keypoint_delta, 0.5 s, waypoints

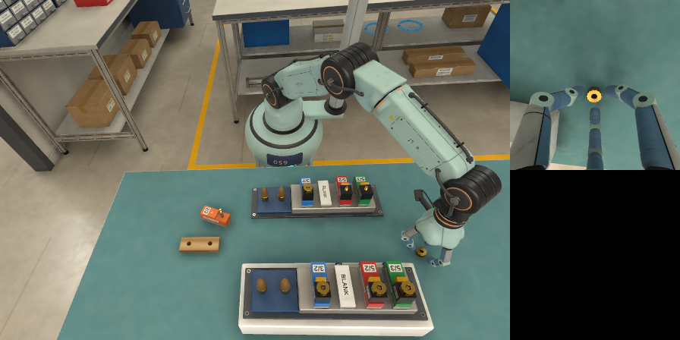R 367 733 335, 0 100 0, 96 0 -29, 37, tips 0 -27 146, 23 13 147, -23 13 147. Base. Camera 758, -6 76 65, 100 8 0

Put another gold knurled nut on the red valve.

R500516500504500499495500502t500500500i500500500m500500500
